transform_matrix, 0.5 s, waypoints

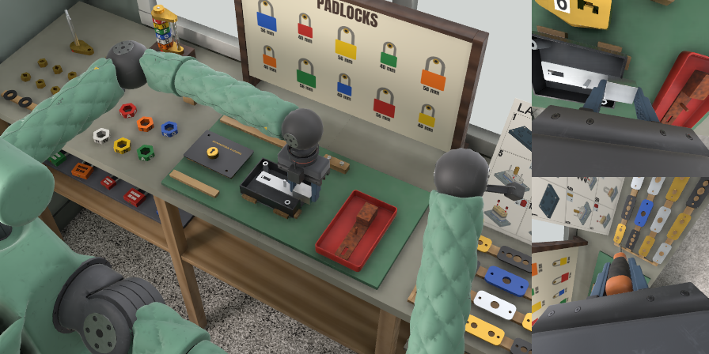R 571 -697 281, 44 0 -90, -75 -55 -36, 29. L 605 -320 60, 0 0 -100, 1 -100 0, 48. Camera -283 -877 1361, 52 39 -76, 54 -84 -6
right matrix: 0.492 -0.754 0.435 0.571 -0.836 -0.548 -0.004 -0.697 0.241 -0.362 -0.900 0.281; gripper: 0.029
left matrix: 1.000 0.007 -0.004 0.605 0.007 -1.000 -0.003 -0.320 -0.004 0.003 -1.000 0.060; gripper: 0.048

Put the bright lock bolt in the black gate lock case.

right matrix: 0.492 -0.753 0.436 0.570 -0.836 -0.548 -0.003 -0.697 0.241 -0.363 -0.900 0.281; gripper: 0.001
left matrix: 1.000 0.007 -0.004 0.604 0.007 -1.000 -0.001 -0.320 -0.004 0.001 -1.000 0.042; gripper: 0.038
